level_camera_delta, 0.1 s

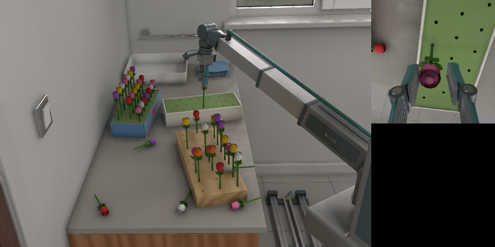R 56 772 1762, -10 99 -2, -35 -1 94, 34. Base. Camera 983, -2 49 87, 100 3 0

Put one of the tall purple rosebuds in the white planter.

R502471492500500500500
